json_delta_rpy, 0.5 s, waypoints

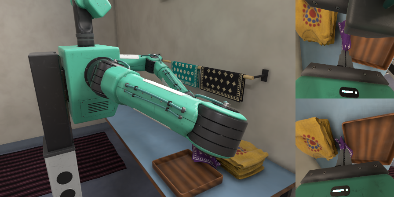R 478 -343 142, 24 12 -96, -97 1 -24, 2. L 479 -246 143, 23 -12 -96, -97 1 -23, 2. Base. Camera -109 -902 637, 43 85 -31, 89 -46 -3

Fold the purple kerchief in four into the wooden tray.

{"right": {"position": {"x": -32.1, "y": 0.2, "z": -12.1}, "rotation": {"roll": -0.1, "pitch": -3.9, "yaw": 0.0}, "grip": 0.00}, "left": {"position": {"x": -32.0, "y": 0.4, "z": -12.4}, "rotation": {"roll": 0.2, "pitch": -4.2, "yaw": 0.0}, "grip": 0.00}, "base": {"forward": 0.0, "left": 0.2, "turn_left": 0.0}}
